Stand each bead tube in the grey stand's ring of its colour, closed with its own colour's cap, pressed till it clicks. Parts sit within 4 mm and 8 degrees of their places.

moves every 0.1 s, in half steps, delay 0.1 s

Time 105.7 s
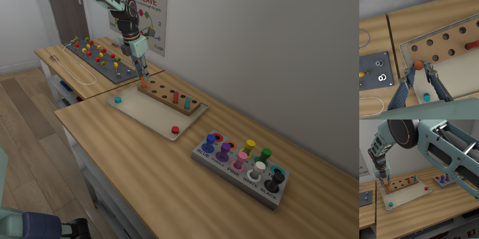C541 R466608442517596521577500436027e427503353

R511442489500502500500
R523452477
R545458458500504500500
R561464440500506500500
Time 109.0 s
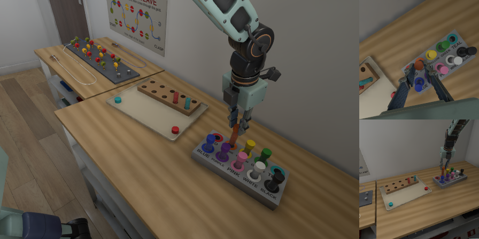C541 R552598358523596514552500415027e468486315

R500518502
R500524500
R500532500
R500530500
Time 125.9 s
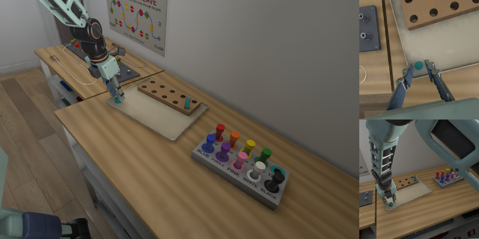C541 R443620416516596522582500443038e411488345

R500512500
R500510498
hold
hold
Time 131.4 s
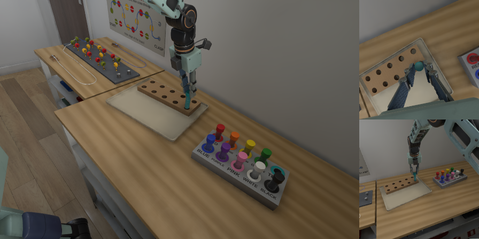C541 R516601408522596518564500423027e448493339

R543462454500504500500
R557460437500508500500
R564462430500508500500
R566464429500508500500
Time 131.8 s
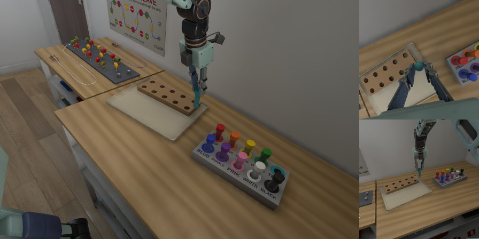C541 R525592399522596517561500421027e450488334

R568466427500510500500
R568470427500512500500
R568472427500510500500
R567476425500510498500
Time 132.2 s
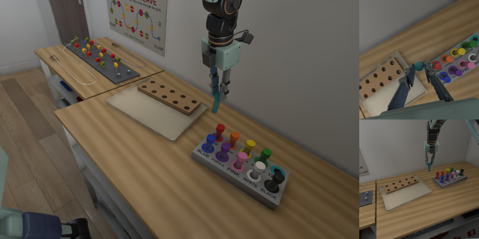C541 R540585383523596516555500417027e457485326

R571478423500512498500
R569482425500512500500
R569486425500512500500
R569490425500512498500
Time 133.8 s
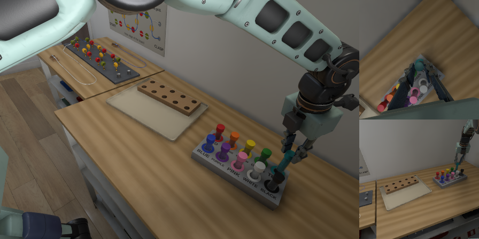C541 R585598335527596509533500406027e484503309

hold
R500504502
R500510502
R500516502
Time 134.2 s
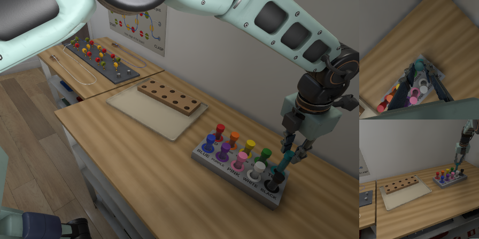C541 R585598335527596509533500406027e484504309

R500518500
R500524500
R500530500
R500530500
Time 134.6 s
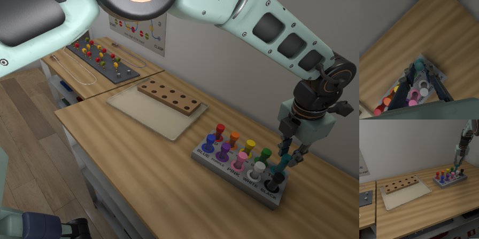C541 R585603335527596509533500406027e485505310

R500522500
R500510500
hold
R500502500
hold
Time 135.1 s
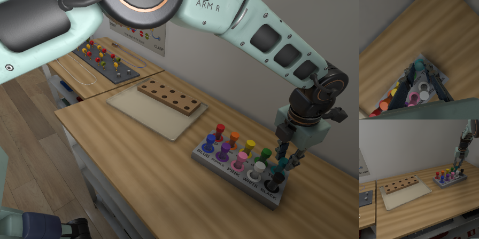C541 R585606335528596510533500406027e486507310

R500502500500500500516
hold
R500502500
hold
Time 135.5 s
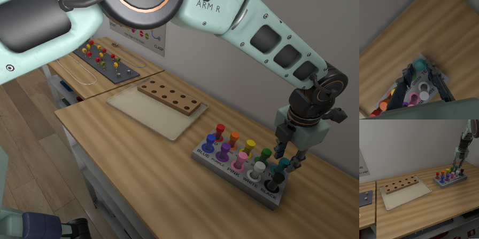C541 R585607335528596510533500406043e486507310

R500496500
R500478500
R498460498
R485446494
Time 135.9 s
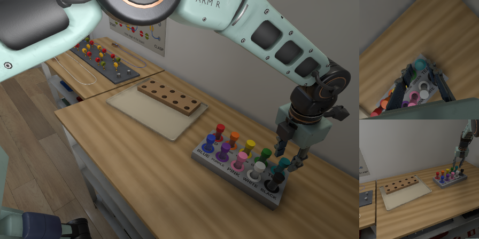C541 R585604335528596510533500406043e486506310

R466440488500500502525
R443442481
R424450475
R420462474
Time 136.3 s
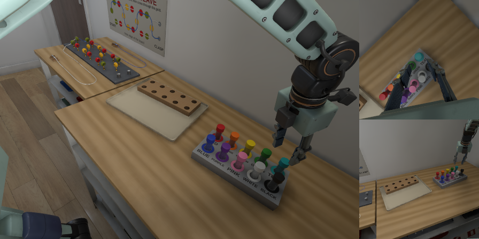C541 R576592332527596510533500406058e479494308

R424472473
R441484479
R458490485
R477496493
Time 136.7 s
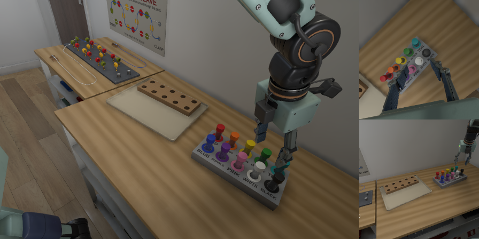C541 R561586327528596510533500406068e466479304

hold
hold
hold
hold
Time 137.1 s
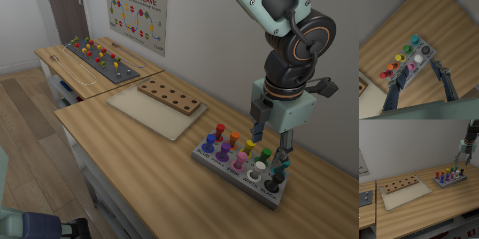C541 R559586326527596510533500406068e464477304

hold
hold
hold
hold
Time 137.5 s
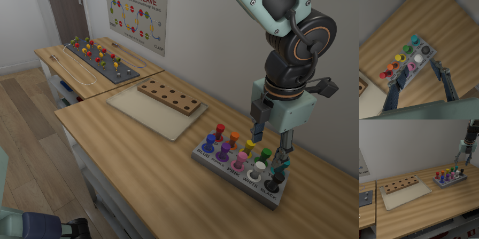C541 R559586326527596510533500406068e464477304

hold
hold
hold
hold
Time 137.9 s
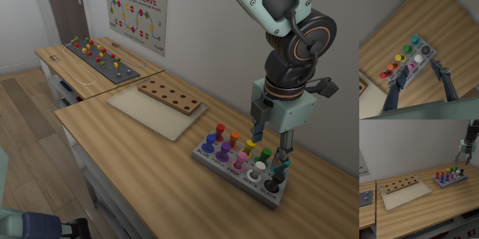C541 R559586326527596510533500406068e464477304

done
